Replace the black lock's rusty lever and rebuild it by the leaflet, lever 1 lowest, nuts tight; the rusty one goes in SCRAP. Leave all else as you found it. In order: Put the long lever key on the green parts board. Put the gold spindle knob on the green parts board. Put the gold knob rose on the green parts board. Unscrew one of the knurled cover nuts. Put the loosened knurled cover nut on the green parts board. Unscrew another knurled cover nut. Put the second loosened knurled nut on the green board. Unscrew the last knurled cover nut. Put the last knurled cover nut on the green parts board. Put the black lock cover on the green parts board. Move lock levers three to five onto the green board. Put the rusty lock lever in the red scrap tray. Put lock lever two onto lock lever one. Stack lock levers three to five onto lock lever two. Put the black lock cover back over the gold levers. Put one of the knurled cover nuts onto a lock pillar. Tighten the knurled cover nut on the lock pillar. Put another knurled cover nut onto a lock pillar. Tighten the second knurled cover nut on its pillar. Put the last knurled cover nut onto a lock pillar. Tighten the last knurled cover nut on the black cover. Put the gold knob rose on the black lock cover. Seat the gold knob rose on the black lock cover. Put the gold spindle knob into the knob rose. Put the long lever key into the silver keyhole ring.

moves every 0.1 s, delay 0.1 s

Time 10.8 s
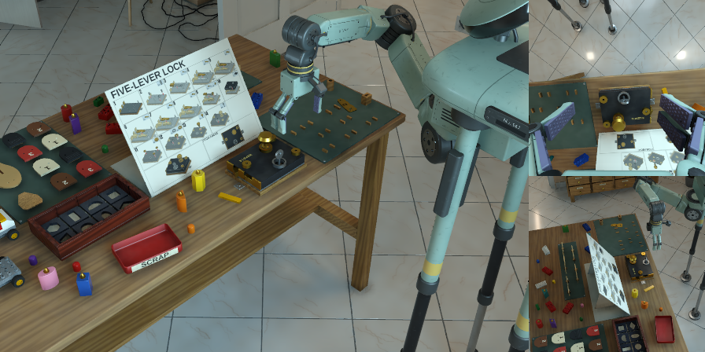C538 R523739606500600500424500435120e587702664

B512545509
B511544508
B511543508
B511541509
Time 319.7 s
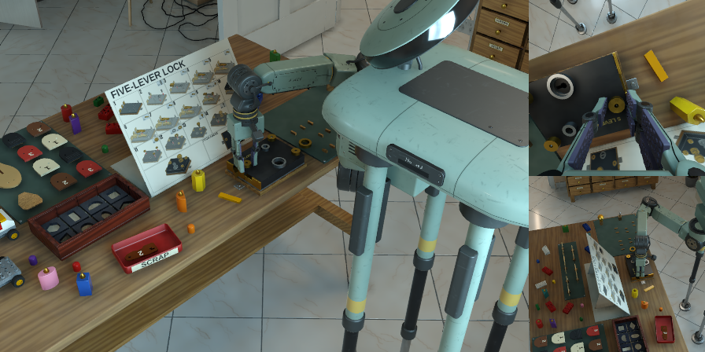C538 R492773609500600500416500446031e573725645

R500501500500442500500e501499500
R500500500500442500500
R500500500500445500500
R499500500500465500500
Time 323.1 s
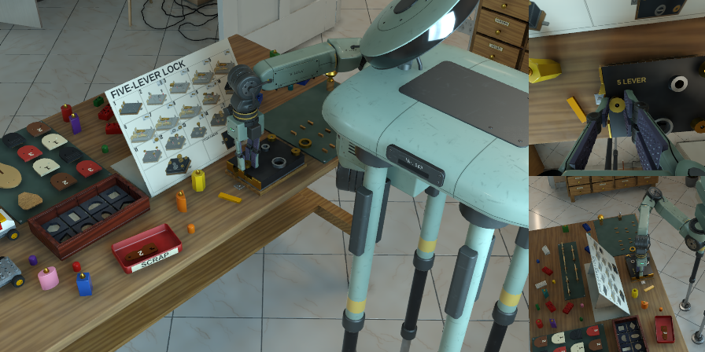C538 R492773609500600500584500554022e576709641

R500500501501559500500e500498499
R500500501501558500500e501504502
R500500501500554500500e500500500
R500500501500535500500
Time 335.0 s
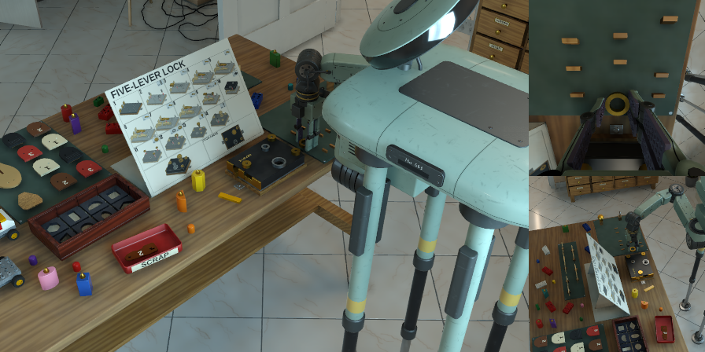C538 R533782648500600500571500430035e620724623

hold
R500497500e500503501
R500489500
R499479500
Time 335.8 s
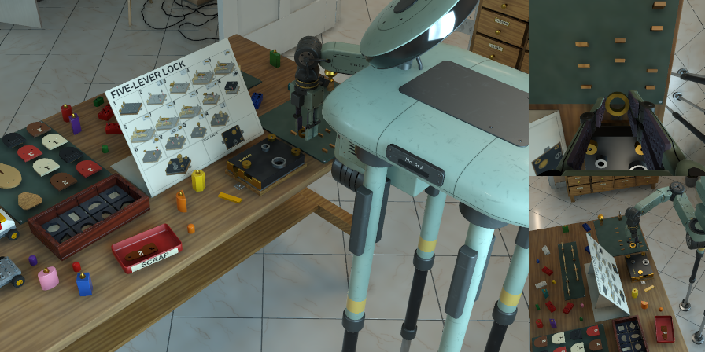C538 R532771647500600500571500430036e619719624

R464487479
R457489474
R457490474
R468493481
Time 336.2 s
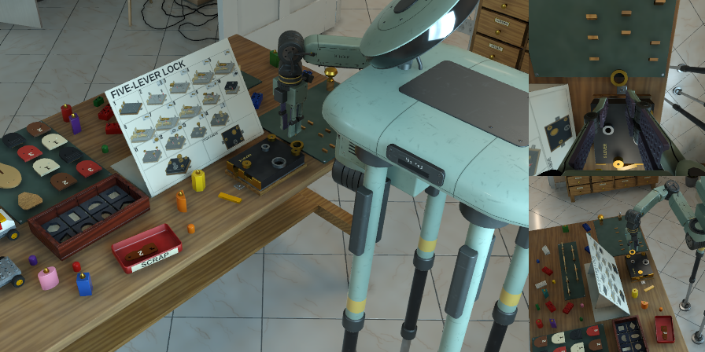C538 R519765639500600500571500429024e608712629

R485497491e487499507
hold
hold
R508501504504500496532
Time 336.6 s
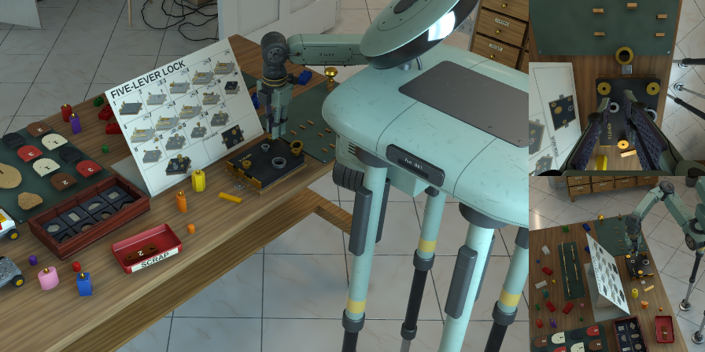C538 R510763633500600500571500429020e600710633

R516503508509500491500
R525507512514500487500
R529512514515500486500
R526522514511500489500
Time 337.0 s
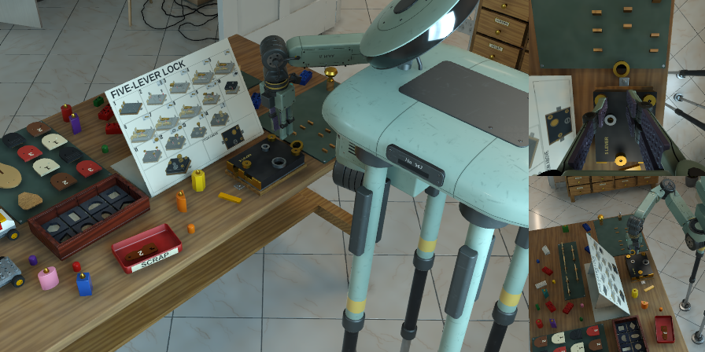C538 R516764636511599511571500429035e600704631

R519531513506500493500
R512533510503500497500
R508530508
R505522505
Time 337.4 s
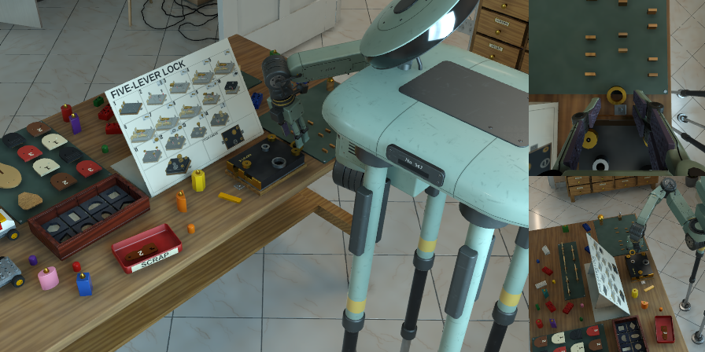C538 R525775642522595522571500430052e601704630

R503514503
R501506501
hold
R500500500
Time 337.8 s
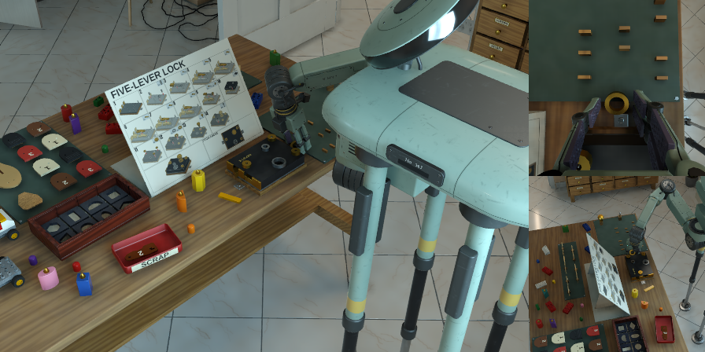C538 R526782643522595523571501430052e602707631

hold
R500500500500500500468
hold
hold
hold
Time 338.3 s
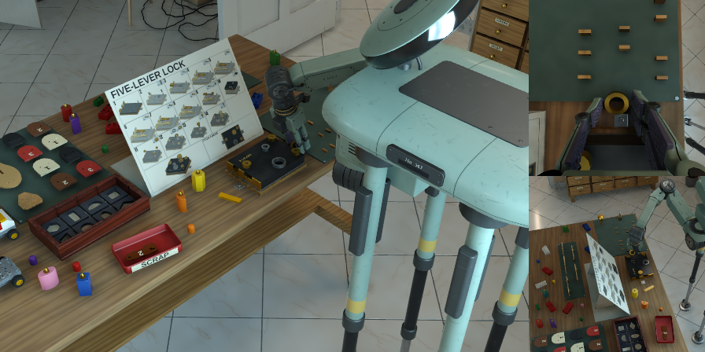C538 R526782643521595523571501430042e602707631

hold
hold
hold
hold
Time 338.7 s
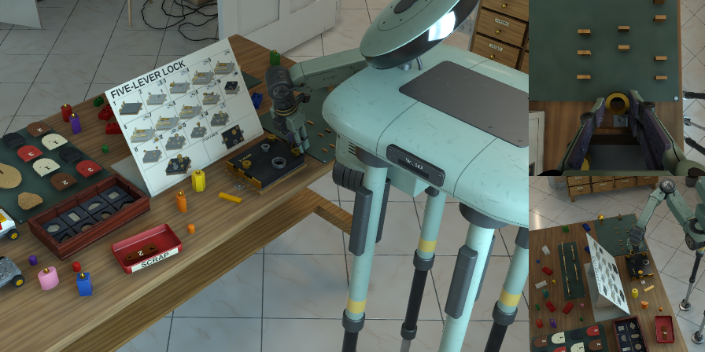C538 R526782643522595523571501430035e602707631

R500499501
R500493501499500501500e503502499
R499485501498500503500
R499476500492500508500
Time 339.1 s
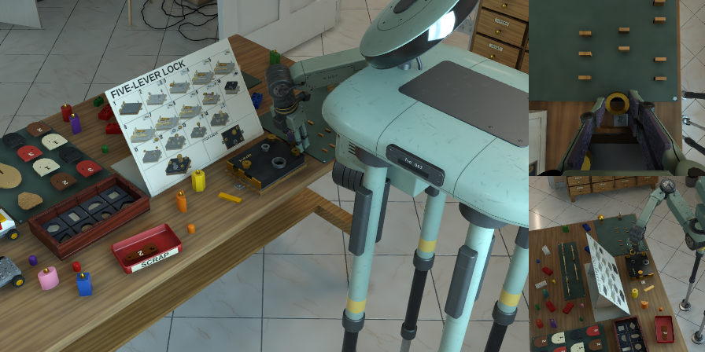C538 R526780643521595522571501430035e602707631

R499470499487500512500
R496470497486500514500
R490476494488500512500
R480486488492500507500
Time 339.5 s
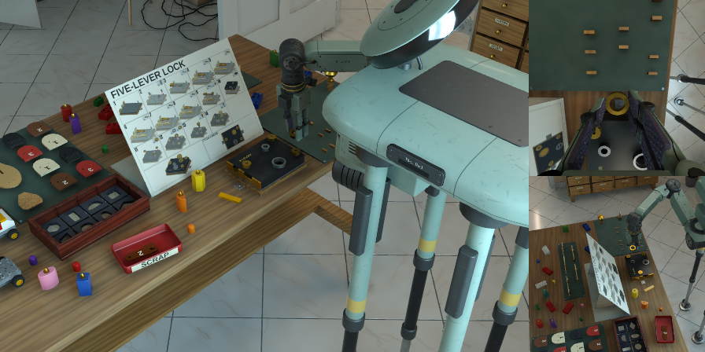C538 R525769642505600506571501430035e611710627

R471494483496500503500
R465499479499500501500
R464500478e469496517
R469502481e472497514
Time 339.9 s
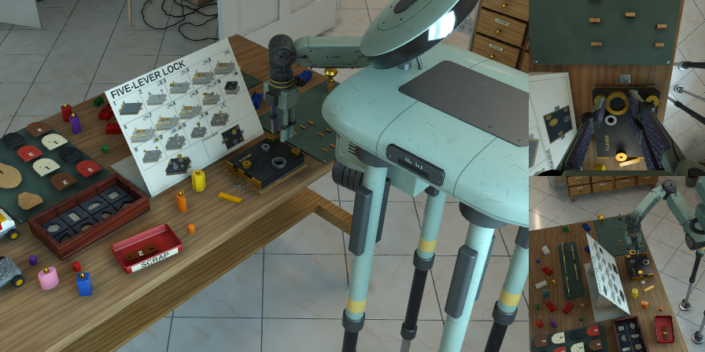C538 R513766635500600500571500430035e605710630

R476503486
R486506492
R494508496
hold
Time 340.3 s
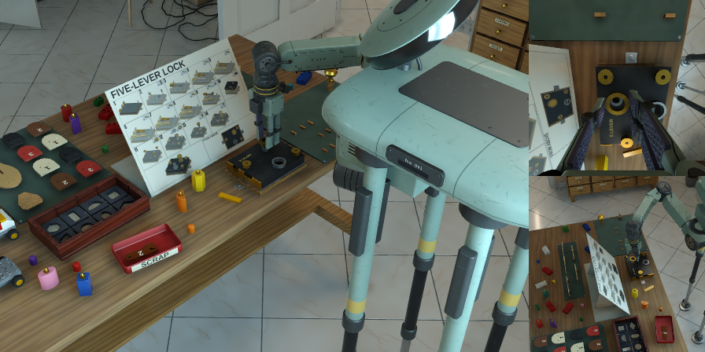C538 R505768630500600500571500430035e595708635

hold
R500500500
hold
R500501500
R500504501
R500508501
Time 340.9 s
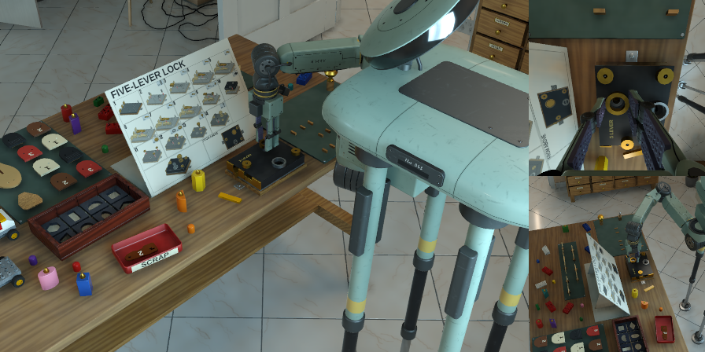C538 R504769629500600500571500430035e595709635

R499509500
R499508500
R499508500
R500504500
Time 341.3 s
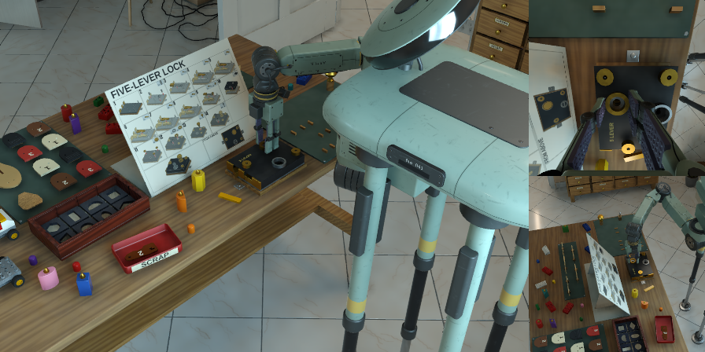C538 R504772630500600500571500430035e594710636

hold
hold
R500501500499500500510
hold
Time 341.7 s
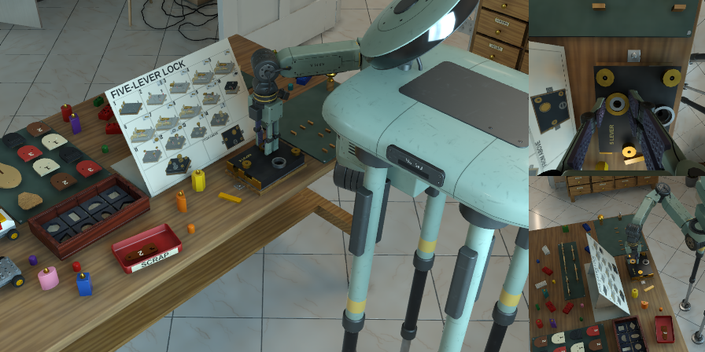C538 R504773630500600500571500430035e594710636

hold
hold
hold
R501496499
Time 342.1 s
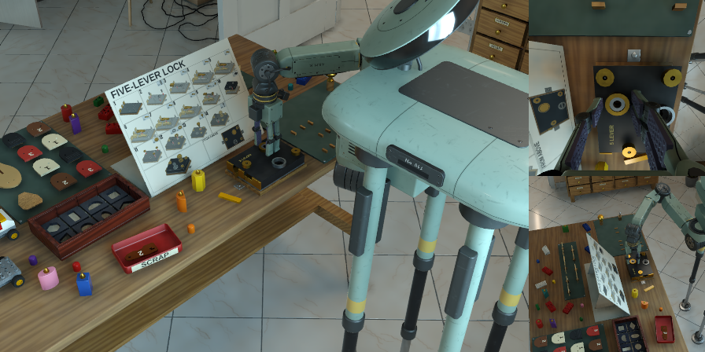C538 R504773630500600500571500430045e594711636

R501493499
R501492500
R500494500
R500496500
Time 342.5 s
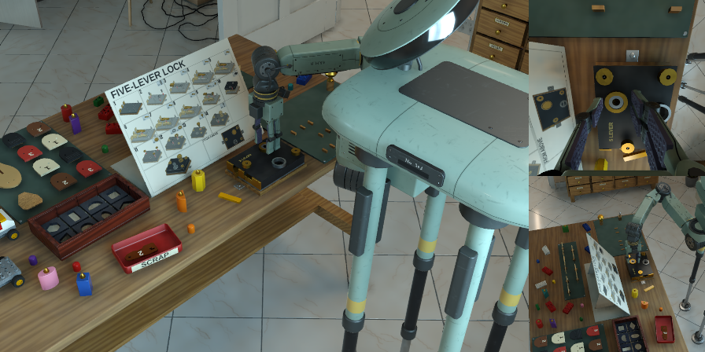C538 R504771629500600500571500430045e595709635

hold
hold
hold
R500500500500500500477
hold
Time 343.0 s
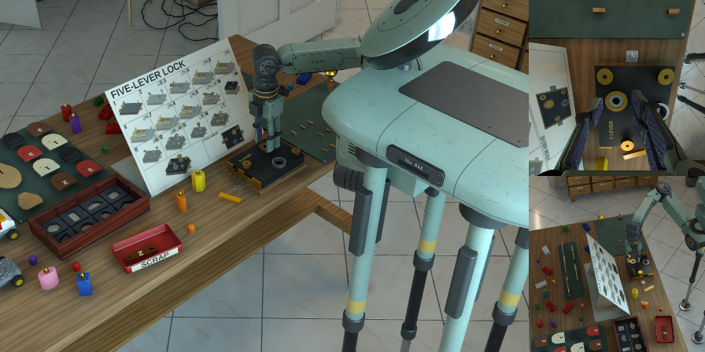C538 R504770629500600500571500430045e595709635

hold
hold
hold
hold
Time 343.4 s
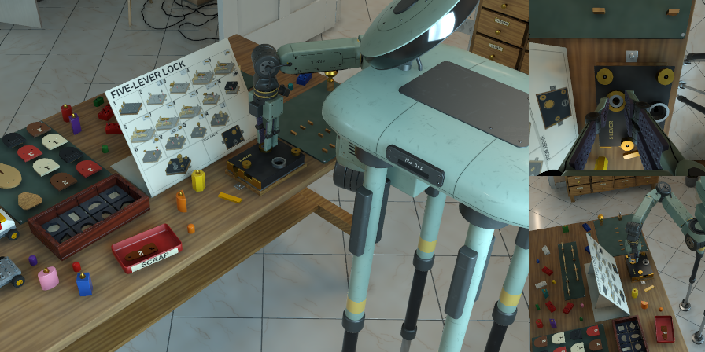C538 R504770629500600500571500430022e595709635

R500502500
R500506500
R500510500
R500510500
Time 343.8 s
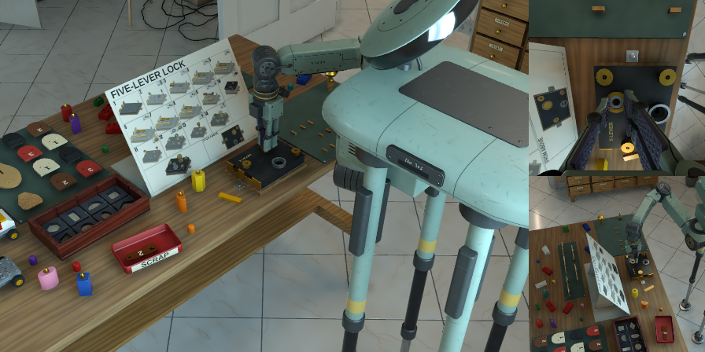C538 R504771629500600500571500430022e595709635

R500513500
R500516500
R500517500
hold
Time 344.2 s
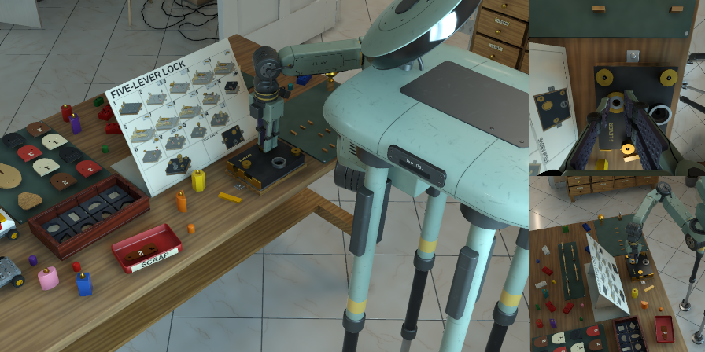C538 R505771630499600501571501430022e595710635

R499514500
R499508500
R500503500
R500499499
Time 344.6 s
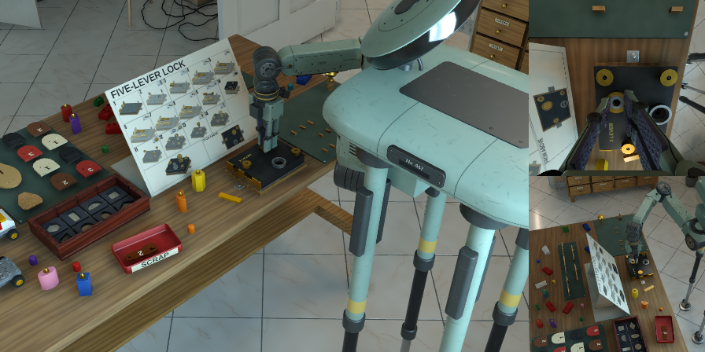C538 R504771630500600500571500430022e595710635

R500497499
hold
R500498500
hold
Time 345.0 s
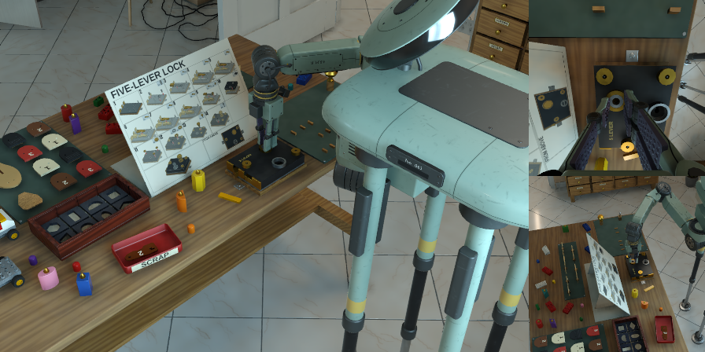C538 R504770629500600500571500430022e595709635

hold
R500500500500500500523
hold
hold
hold
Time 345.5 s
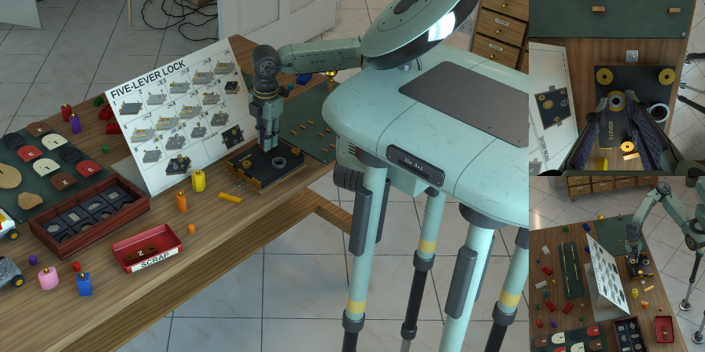C538 R504770629500600500571500430028e595709635

hold
hold
R500502500
R500505500
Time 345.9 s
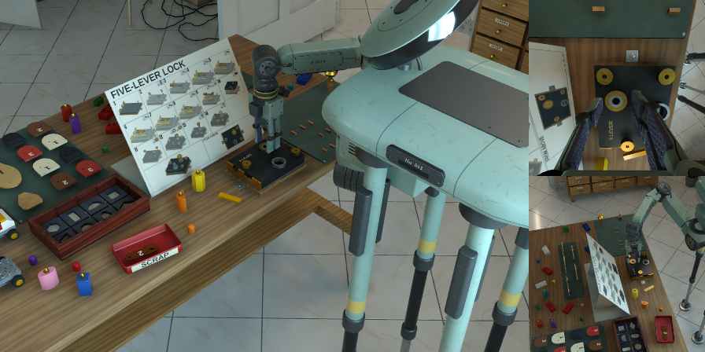C538 R504770629500600500571500430045e595709635

R500507500
R500507500
R500506500
hold
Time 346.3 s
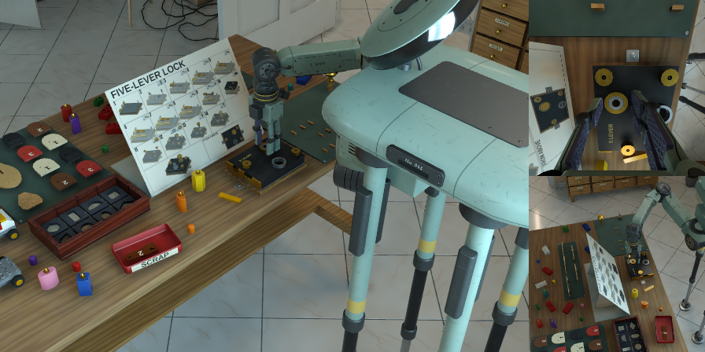C538 R504772629500600500571500430045e595710635

hold
hold
R500500500500500500475
hold
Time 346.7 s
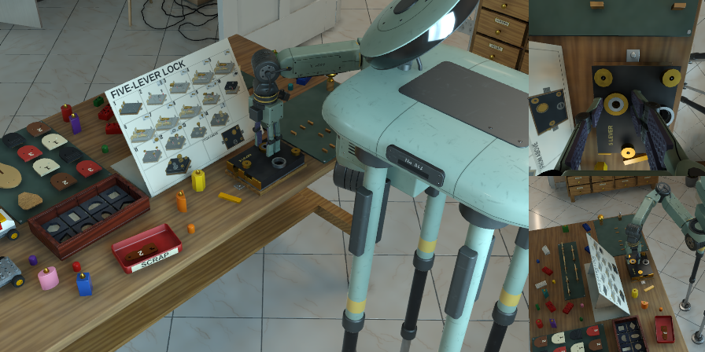C538 R504773629500600500571500430045e595710635

hold
R500500500
hold
R501500499500500500500
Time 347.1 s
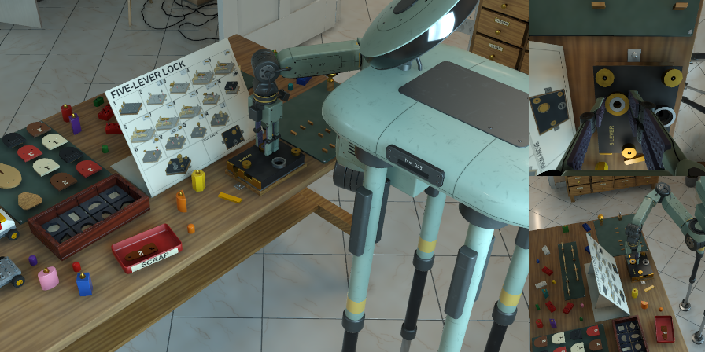C538 R504773630500600500571500430036e594710635

hold
hold
R501499499
R501498499
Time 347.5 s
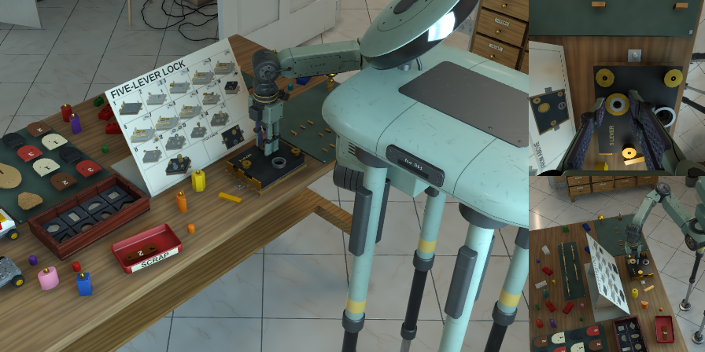C538 R504773630500600500571500430035e595710635

hold
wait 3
R501498499500500500521
hold
hold
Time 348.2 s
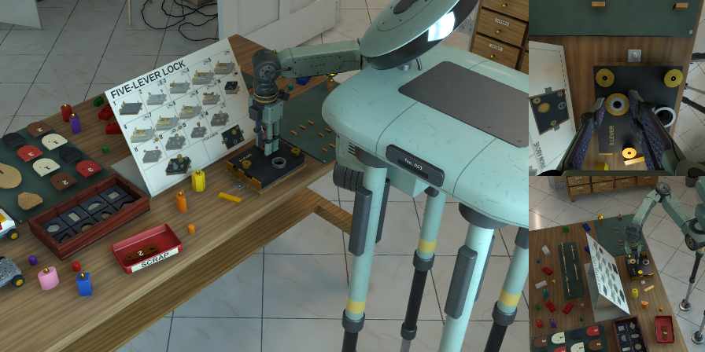C538 R504773630500600500571500430036e595710635

hold
hold
hold
R500496500
